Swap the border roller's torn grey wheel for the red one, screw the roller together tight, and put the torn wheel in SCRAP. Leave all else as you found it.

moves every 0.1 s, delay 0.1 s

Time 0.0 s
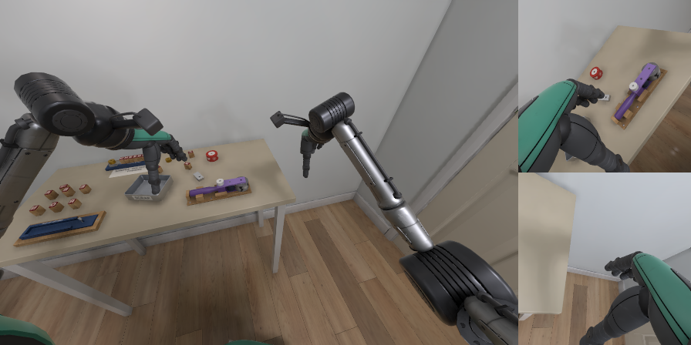C541 R532576353499600500515500599096t515488623i521606624m504606625r487607622l472604602e571574270 L444563325501600500484500401096t515512623i521394624m504394625r488393622l472396602e386566260

hold
B502503500
B506510500
B511521500
R497501502 B517532500
B522542500
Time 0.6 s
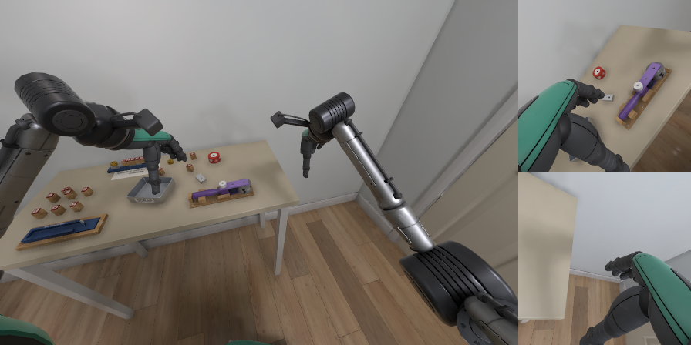C541 R531576353499600501516499599096t515488623i521606624m504606625r487607622l472604602e571574269 L444562325500600500484500401096t515512623i521394624m504394625r488393622l472396602e386566260

B527550500
B529555500
B531558500
B532559500
B532559500
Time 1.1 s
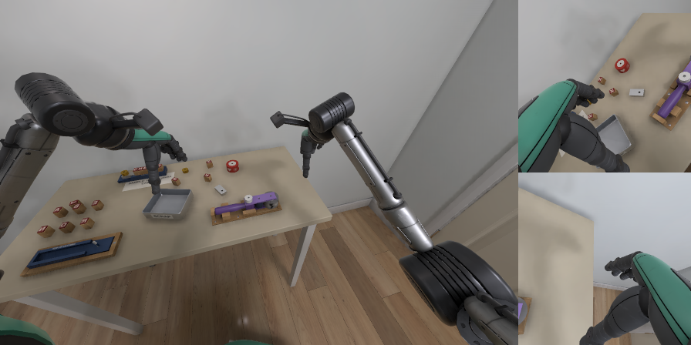C541 R532577353499600500515500599096t515488623i521606624m504606625r487607622l472604602e573574268 L444563325501600500484500401096t515512623i521394624m504394625r488393622l472396602e389566258

B531557500
B528552500
B524545500
L502498498 B520537500
B515527500
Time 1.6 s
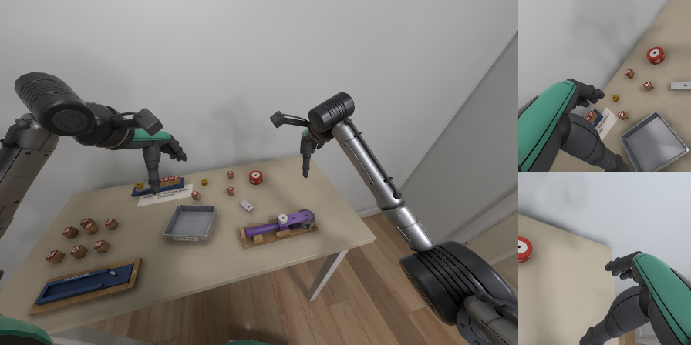C541 R532577353500600500515500599096t515488623i521606624m504606625r487607622l472604602e573574268 L444563325501600499484500401096t515512623i521394624m504394625r488393622l472396602e389566258

B509516500
hold
hold
hold
hold
